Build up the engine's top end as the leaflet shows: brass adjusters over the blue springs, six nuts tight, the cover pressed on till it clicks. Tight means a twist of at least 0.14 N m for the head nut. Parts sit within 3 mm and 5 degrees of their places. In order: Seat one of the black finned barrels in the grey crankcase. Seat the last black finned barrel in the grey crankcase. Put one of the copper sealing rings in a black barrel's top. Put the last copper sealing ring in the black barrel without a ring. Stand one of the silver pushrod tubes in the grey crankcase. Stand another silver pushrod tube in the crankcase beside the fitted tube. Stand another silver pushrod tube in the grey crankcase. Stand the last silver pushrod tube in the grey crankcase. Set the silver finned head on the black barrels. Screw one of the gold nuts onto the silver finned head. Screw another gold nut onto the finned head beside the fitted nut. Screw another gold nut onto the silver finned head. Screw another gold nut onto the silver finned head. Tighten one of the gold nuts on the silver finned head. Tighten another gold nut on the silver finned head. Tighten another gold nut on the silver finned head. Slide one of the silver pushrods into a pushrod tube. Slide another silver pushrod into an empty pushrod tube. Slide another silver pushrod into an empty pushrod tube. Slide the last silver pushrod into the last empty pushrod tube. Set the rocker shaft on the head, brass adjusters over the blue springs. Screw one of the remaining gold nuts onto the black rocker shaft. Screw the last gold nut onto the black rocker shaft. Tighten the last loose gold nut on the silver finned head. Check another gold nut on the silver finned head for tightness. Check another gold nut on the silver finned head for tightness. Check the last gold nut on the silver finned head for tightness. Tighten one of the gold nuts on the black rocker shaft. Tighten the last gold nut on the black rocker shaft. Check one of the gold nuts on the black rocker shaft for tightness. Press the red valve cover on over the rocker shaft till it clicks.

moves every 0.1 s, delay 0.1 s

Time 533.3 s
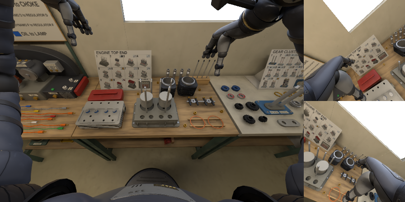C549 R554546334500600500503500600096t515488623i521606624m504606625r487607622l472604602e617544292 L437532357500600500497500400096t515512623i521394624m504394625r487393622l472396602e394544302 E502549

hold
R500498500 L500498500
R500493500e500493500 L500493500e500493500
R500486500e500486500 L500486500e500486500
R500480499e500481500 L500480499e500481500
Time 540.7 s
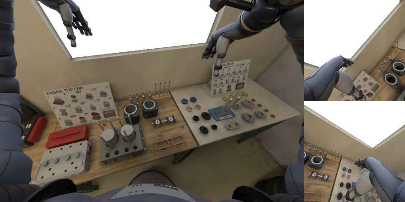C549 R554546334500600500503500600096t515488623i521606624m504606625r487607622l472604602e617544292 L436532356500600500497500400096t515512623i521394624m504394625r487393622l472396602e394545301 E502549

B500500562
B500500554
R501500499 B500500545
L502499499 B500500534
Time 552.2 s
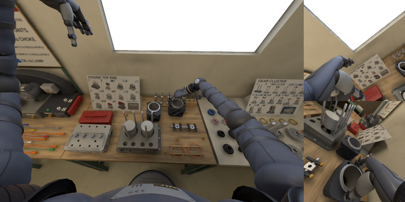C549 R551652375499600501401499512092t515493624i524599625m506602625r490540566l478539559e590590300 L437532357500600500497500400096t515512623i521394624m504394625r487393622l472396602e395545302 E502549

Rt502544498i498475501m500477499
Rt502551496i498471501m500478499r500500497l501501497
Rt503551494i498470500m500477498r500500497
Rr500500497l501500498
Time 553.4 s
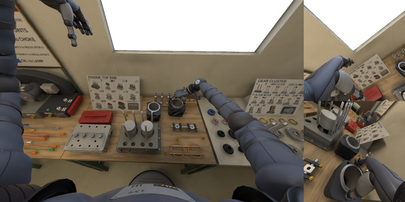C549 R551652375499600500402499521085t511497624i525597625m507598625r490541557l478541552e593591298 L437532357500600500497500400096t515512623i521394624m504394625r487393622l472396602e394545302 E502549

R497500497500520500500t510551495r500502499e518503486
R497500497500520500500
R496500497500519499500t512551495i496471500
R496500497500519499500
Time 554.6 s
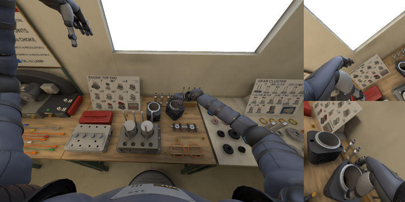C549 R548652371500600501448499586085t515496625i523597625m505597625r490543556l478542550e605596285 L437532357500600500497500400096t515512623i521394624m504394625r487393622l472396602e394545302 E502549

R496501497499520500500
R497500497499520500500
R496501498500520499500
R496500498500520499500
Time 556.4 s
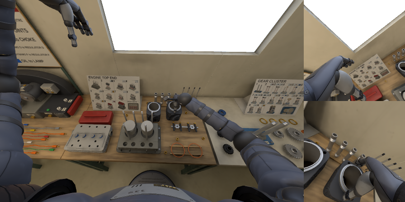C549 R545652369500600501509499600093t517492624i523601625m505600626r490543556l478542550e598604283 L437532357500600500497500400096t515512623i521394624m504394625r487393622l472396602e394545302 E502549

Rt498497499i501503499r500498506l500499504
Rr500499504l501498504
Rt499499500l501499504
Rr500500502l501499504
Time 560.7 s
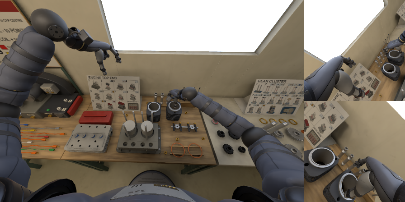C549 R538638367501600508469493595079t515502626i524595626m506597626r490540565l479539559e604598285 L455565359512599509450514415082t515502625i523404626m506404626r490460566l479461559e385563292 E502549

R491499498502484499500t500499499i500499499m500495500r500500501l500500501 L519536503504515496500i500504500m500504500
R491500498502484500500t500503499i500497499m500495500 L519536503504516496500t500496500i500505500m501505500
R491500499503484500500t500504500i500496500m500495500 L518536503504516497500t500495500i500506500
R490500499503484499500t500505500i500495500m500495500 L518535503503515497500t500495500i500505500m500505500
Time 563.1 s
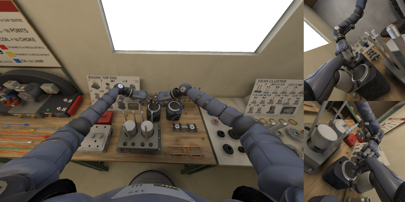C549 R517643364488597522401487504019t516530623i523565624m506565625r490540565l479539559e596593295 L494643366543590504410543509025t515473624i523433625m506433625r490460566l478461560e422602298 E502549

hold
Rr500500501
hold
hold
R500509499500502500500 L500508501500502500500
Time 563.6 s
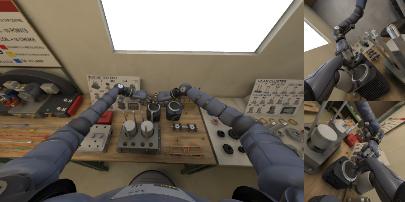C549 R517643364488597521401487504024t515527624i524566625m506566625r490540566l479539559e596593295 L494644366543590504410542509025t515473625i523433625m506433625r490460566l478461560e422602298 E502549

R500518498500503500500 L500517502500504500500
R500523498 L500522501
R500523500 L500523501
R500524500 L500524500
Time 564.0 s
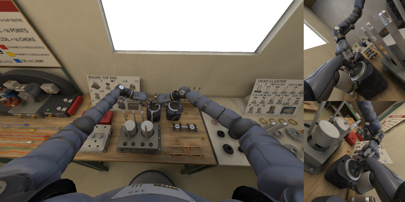C549 R517649364488597522401487506024t515527624i524566625m506566625r490540566l479539559e595596293 L493649366543590502410543512025t515473625i523433625m506433625r490460566l478461560e426602299 E502549

R500521500 L500521499500500501500
R500513499 L500512499
L500504500
hold
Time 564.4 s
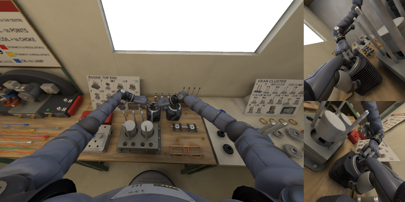C549 R517658364488597522401487506024t515527624i524566625m506566625r490540566l479539559e592599292 L493658366543590502410542512025t515473625i523432625m506433625r490460566l478461560e430603300 E502549

Rt500503500i500497500m500496500 Lt500495500i500499500m500504500
Ri500496500m500495500 Lt500494500m500505500
Rt500503500i500496500m500495500 Lt500494500m500505500
Rt500503501i500501500m500495500 Lt500495500m500505500
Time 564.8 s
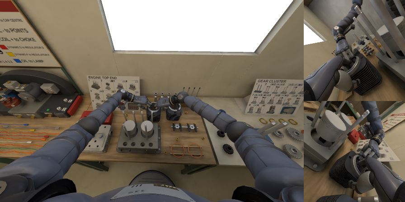C549 R517658364488597522401487506020t515529624i524565625m506563625r490540566l479539559e592599292 L493658366542591502410542512020t515470625i523432625m506437625r490460566l478461560e430603300 E502549

Rm500495500 Lt500498499m500501500
Rt500504500m500500499 Lt501483494i499508498m499508496r500500498l501500498
Rt500506500 Lt504467484i498516495m499515491r500500497l501500497
Rt500501499m500498499 Lt506458476i498520493m499521488r500500497
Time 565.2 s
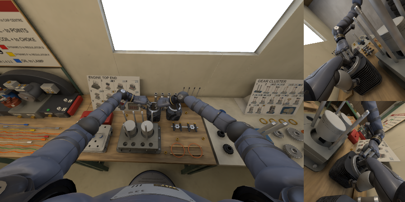C549 R517658364488597522401487506016t515532625i524565625m506561626r490540566l479539559e592599292 L493658366542591502410542512016t515467624i523433625m506438625r490460566l479461560e430603300 E502549

Rt501516494i499492498m500488496r500500499l500500499 Lt505460477r500500497l501500497
Rt504531485i498484494m499481491r500500497l501500497 Lm500521488r500500497
Rt506541477i497479492m498476487 Lr500500497l500500498
Rr500500497l501501497 Lt506461478m501522488r500500497l500500498
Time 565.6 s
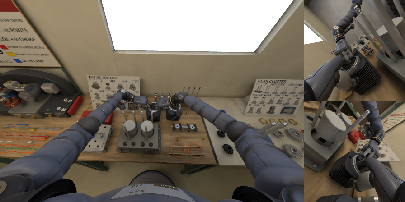C549 R517658364488597522401487506011t515535624i524563625m507560626r490540565l479539558e592599292 L493658366541591502409541512012t514464623i522436624m504439625r490460562l479461556e430603300 E502549

Rr500500497
Rr500500497l500500498 Lt503462478r500499497l500499498
Rr500500497l500500498
hold
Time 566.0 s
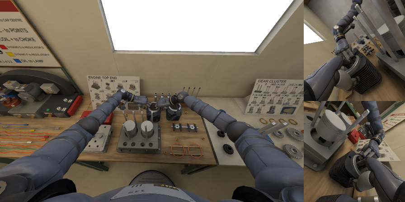C549 R517658364489597522401487506010t516536624i524562625m507560625r490540561l479540555e592599292 L493658367541591502409541511011t517464623i523436624m508439625r490460559l479460553e430603300 E502549

Rr500501497l500501498 Lr499499499l500499499
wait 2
Rr500501499l500501499 Li498516495r500498499l500499499
R499499499
hold
Rr499501499l500501499
hold
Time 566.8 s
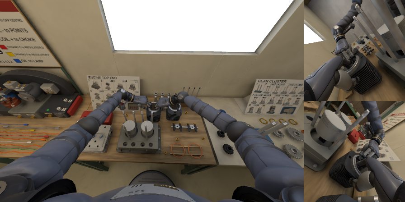C549 R517658364489597522401487506010t516536624i524562625m507560625r490542556l478542551e592599292 L493658367541591502409541511011t517464623i522436624m508439625r490457556l478458551e430603300 E502549

hold
R499491499 L501491499
R499484499 L501484499
R500478500 L501478499e488496500
R499477499501500501500 L501476498
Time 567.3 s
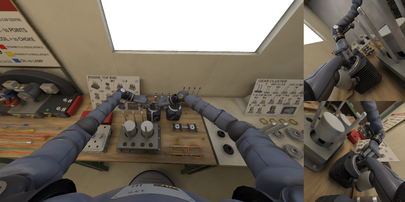C550 R517655363489597521401487506010t516536624i524562625m507560626r490542556l478542551e593598291 L493656366541591502409541511011t517464623i522437624m508439625r490457556l478458551e429603298 E502549

R499484497 L500479497
R499489497 Lt502461478m497522487
hold
hold
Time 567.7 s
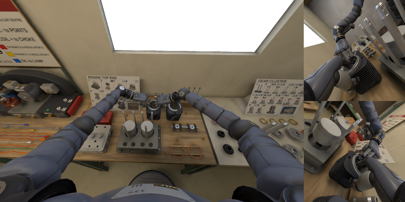C550 R517650363488597522401487506010t516535624i524562625m507560626r490542556l478542551e595597292 L493651366541591502409541512011t516464623i522437624m508439625r490457556l478458551e425602299 E502549

R500496499
L500494498
hold
hold
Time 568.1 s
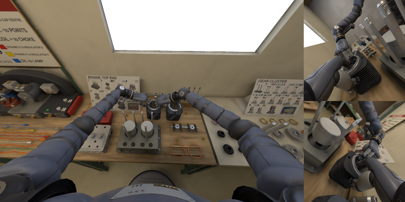C550 R517650363488597522401487506010t516535624i524562625m507560626r490542556l478542551e595596292 L493651366541591502409541511011t516464623i522437624m508439625r490457556l478458551e426602299 E502549

R496482495 L497480495
R493466491e510487504 L494465491
R491455488e511482506 L491454489
R490453486e509483505 L490452486
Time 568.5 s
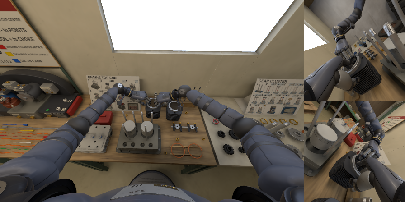C550 R515642361488597522401487506010t516535624i524562625m507559626r490542556l478542551e597594292 L491642364541591502409541512011t516465623i522437624m508439625r490457556l478458551e421601297 E502549

R490452487e507483506 L490450487i500514494m497523486
R491453489e506482507 L491451488
R491453489500499501500e504482507 L492452489
R491452489e502482508 L491451488500499499500
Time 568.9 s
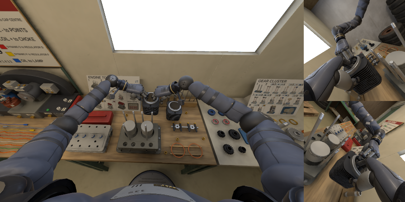C550 R512623357488597522401487506010t516535624i524562625m507559626r490542556l478542551e600587295 L488623360541591502409541511011t516465623i524437624m507439625r490457556l478458551e411597296 E502549

R490452488e501481509 L490451487
R489453486e499481509 L489452486
R487455483e497482509 L487454483
R483459480e496483509 L484457479
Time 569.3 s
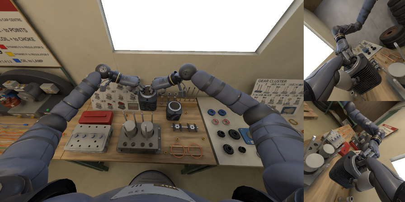C550 R507605353488597522401486505010t516535624i524562625m507559625r490542556l478542551e601579299 L483605355541591503409540510011t516465623i524437624m507439625r490457556l478458551e403591295 E502549

R479464475500499501500e492486510 L479463475
R475470471e490488510 L475469471500499498500
R472477468e487491510 L472476467t502462479i498513495
R470483466500499500500e485493510 L470482465
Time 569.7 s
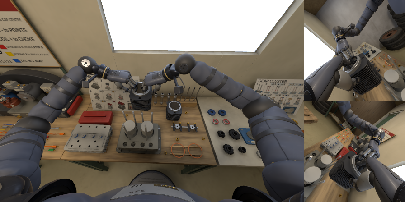C550 R498592343487597522401486504010t516535624i524562625m507559625r490542556l478542551e598573302 L474591345541591504409540509011t516465623i524437624m507439625r490457556l478458551e393586290 E502549

R470486466e483495510 L470485465500500499500
R470488466e480496511 L470487466
R470489466500499501500e479495511 L470487466499499499500
R472490468 L472489468
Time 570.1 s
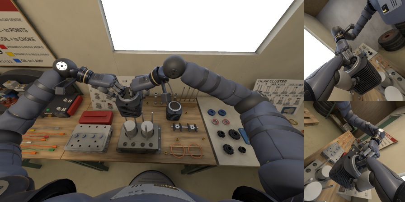C550 R485587329487597522401486503010t516535624i524562625m507559625r490542556l478542551e590570307 L461587331540591504409540509011t516465623i523437624m507439625r490457556l478458551e380582276 E502549

R481495477 L481494477500500499500
R490501487 L490500487
R497502495 L498501495
hold
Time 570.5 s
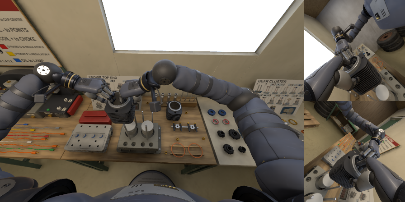C549 R478587321486597522401486502010t516535624i524562625m507559625r490542556l478542551e584570310 L454586323540592504408539508011t516465623i523437624m507440625r490457556l478458551e373577265 E502549

hold
hold
hold
Rt504540477i497483492m497477486r500501500 L500496499
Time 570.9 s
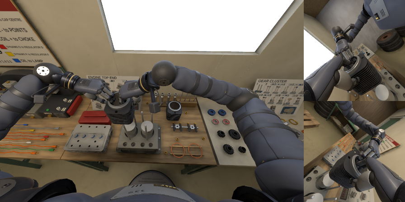C550 R478587321486597521401485502010t516535624i524561625m507559625r490542556l478542551e583570310 L454587322540592504408539508011t516465623i523437624m507440625r490457556l478458551e372577264 E502549

hold
hold
Lm498523485
hold
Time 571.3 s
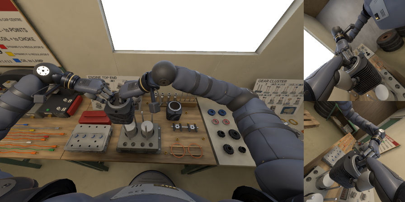C550 R478587321486597521401485502010t516535624i523561624m507559625r490543556l478542551e583570310 L454587322540592504408539508011t516465623i523437624m507440625r490457556l478458551e372577264 E502549

R501498499 L501497499
R501501499 L501501499
R501506499500500500500 L501506499500499497500
R501508499 L501509500
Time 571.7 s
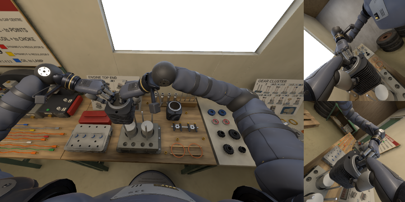C550 R478588321486597521401486502010t516535624i523561624m507559625r490543556l478542551e584570310 L454588322540592504409540509011t515465623i523437624m505440625r490457556l478458551e372577264 E502549

R501509499500500500500 L501509500
R501509499 L501508499
R501509498 L500508499e499501496
R501508498 L500508500e499501496
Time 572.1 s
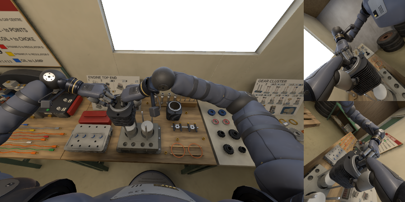C550 R478593321487597521401486502010t516535624i523561624m507559625r490543556l478542551e584573309 L454593322541591503409541508012t514465623i523437624m505440625r490457556l478458551e372578262 E502549

R501508499 L500507500e500502497
R501504499 L500503499e500502498
L500499499e500501499
Le500499500
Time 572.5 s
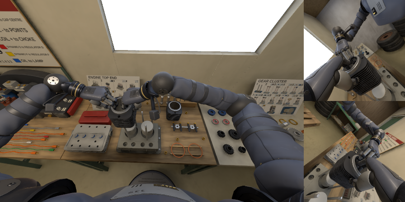C550 R478597321487597521401486502010t516535624i523562624m507559625r490543556l478542551e585575308 L454597323541591503409541508011t514465623i523437624m505439625r490457556l478458551e372579261 E502549

hold
hold
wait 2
Ri498483494m497476486
L501495498501500498500
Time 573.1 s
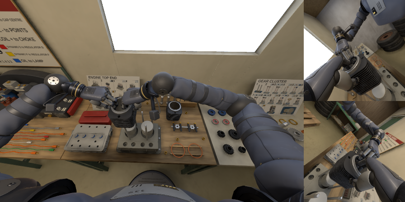C550 R478597321487597521401486502010t516535624i523562624m507559625r490543556l478542551e585575308 L454597323541591503409541508011t514465623i523437624m505439625r490457556l478458551e372579261 E502549

R501496497
L501495497
R501497498
hold
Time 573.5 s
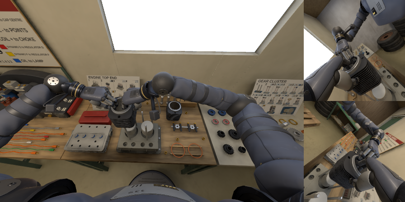C550 R478597321487597521401486502010t516535624i524562625m507559626r490543556l478542551e585575308 L454597322542591504409541508011t514465623i523437624m505440625r490457556l478458551e372579261 E502549

R501498498
R501502498 L501500498
R501508497500499501500 L501505497500499499500
R501511497 L500509497
R500512498 L500510498
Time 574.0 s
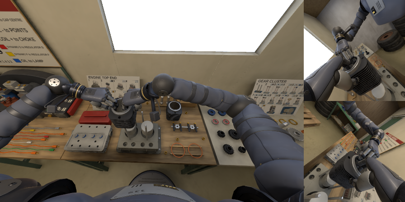C550 R478599321486597521401486502010t516535624i524562625m507559625r490543556l478542551e585577307 L454599322542591504409541507012t514465623i523437624m505439625r490457556l478458551e372580260 E502549

R500513498 L500511499
R501514498 L501512499
R501517499 L501516499
R501521500 L501519500
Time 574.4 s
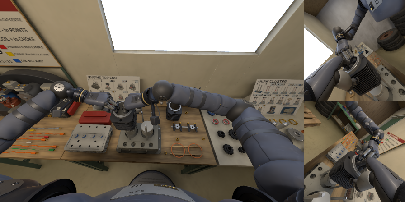C550 R478606321486597521401485502010t516535624i524562625m507559626r490543556l478542551e586581305 L454606322542591504409541507012t514465623i523437624m505439625r490457556l478458551e372582258 E502549

R501525500 L501523500e503508499
R501527499 L501525499501500499500e503508498
R500528499 L500526499e504510497
R500529499 L500527499e505511497
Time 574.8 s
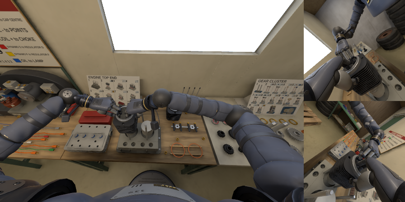C550 R478617322486597521401486502010t516535624i524562625m507559626r490543556l478542551e587587303 L454617323541591504409541507012t514465623i522437624m505440625r490457556l478458551e374585258 E502549

R501530498t503539478 L501528498t503462480m500524484e506512497
R501528498 L501526498e506512498
R501525499 L500523498e506511499
R501521499 L500519498e505509499
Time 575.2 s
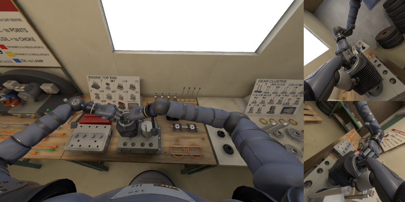C550 R478631322486597521401485502010t516535624i524562625m507559626r490543556l478542551e587593299 L454631323541591504409541507012t515465624i523437624m506440625r490457556l478458551e376591257 E502549

R501516499 L501514498e505507500
R501513499 L501511499e504506500
R501510498 L500508498e503505500
R501507497 L500505497e502504499
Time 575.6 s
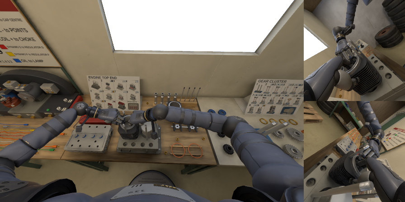C550 R478640322486597521401485502010t516535624i524562625m507559626r490543556l478542551e587597296 L454640323541591504409541506012t515465624i523437624m506440625r490457556l478458551e378595257 E502549

L500501497e501501499
R501502497 Le501501500
hold
hold
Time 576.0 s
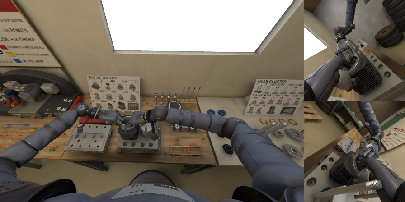C549 R478641322486597522401485502010t515535624i524562625m507559626r490543556l478542551e587598296 L454641324542591505409541506011t515465624i523437624m506440625r490457556l478458551e379595257 E502549

R501497499500500500500 L500496499
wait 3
R501497498 L500496499500500499500
hold
hold
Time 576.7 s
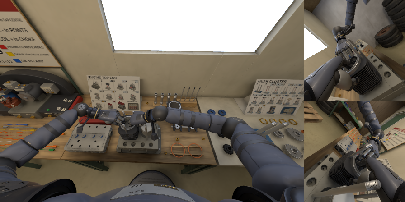C550 R478641322486597521401485502010t515535624i524562625m507560626r490543556l478542551e587598296 L454641323541591504409541506011t515465624i523437624m506440625r490457556l478458551e379595257 E502549

hold
R501499499t502529487i498488495m498482490 L501499498501500500500t500472488i500509497m499518489
Rt500509497i499496499m499494498 Lt500492497i500503499m500506497
R501499499t500499500i500501500m501501500 Lt500501500i500499500m499499500
Rt500498500i500502500m502502500 Lt499502500i499498500m498498500
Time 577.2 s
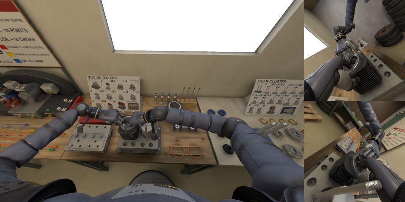C549 R478641322486597521401485502011t515535624i524562625m504560626r490543556l478542551e587598296 L454641324540591505409540506013t516466624i523437624m509439625r490457556l478458551e379595257 E502549

Rt500497500i500503500m501503500 Lt499502500i500496500m499497500
Rt500496500i500504500m501504500 Lt500502499i500496500m499497500
Rt500494500i500506500m501505499r500500503l500500503 Li500498500
Ri500503500m500503499r500499504l500499504 Li500501500
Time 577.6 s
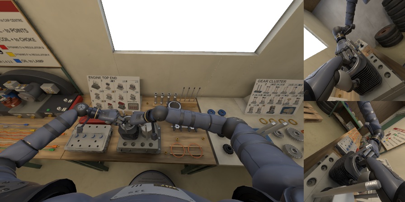C549 R478641322486597522401485502019t515531624i524566625m507564626r490543556l478542551e587598296 L454641324541591504409541507020t515470624i523433624m507436625r490457556l478458551e378595257 E502549

Rt500498500i500499500r500498507l501497506 Lt500503501i500503501m500498500r500501502l500501501
Ri500497500r500499504l501498503 Lr500502506l501502505
Rr500500503l500500502 L500500500i501501501r500501505l500501503
Rr500500502l500500502 Lr500500504
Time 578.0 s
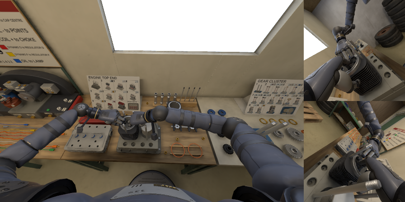C549 R478641322486597522401485502026t515527624i524568625m507567625r490541562l478540556e587598296 L454641323541591504409541507023t515472624i523434625m506434625r490458557l478459552e378595257 E502549

Rr500500502 Lr500500502l500500502
Lr500500502
Rr500499501l501500501 Li500501499r500501501
Lr500501501l501500501
Rr500499501l501499501
hold
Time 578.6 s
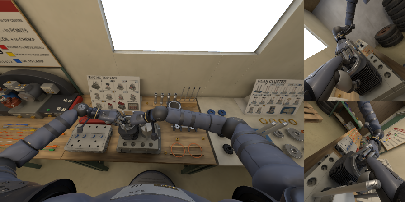C549 R478641322486597522401485502025t515527624i524567625m507567625r490540566l479539560e587598296 L454641324541591504409541506024t515473624i524434625m506433625r490460564l479460557e378595257 E502549

Ll500501501
R499500500 L499500500
R499500501 L499500501
R500500501500499499500
R500500500
R500500500500500500500 Li499501500
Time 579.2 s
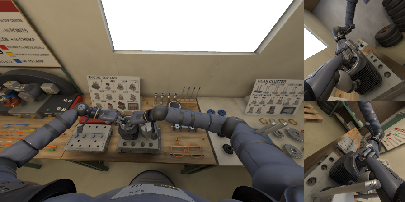C549 R478641322486597521401486501025t515527624i524567625m507567625r490540566l479539560e586597297 L454641324541591504409541506024t515473624i524434625m506433625r490460564l478461558e378595257 E502549

Lt500499500i500499501m500501500r500500502l501500502
Lt500495500i500498501m500505500
hold
Lt500496500m500505500
Lt500496500m500502500
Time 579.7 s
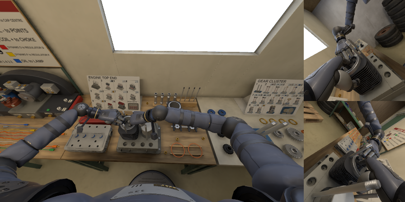C549 R478641322486597521401485501025t515527624i524567625m507567625r490540566l479539560e586597297 L454641324541591504409541507019t515469624i524432626m506437626r490460566l479461560e379595257 E502549

Lt500496500m500500499
Lt501491497i499507498m500506497l500500499
Lt503475489i498515495m499514493r500500497l500500498
Lt505462479i498521492m499521489l500500497
L500501499t505460477i498519493m499522488r500500497
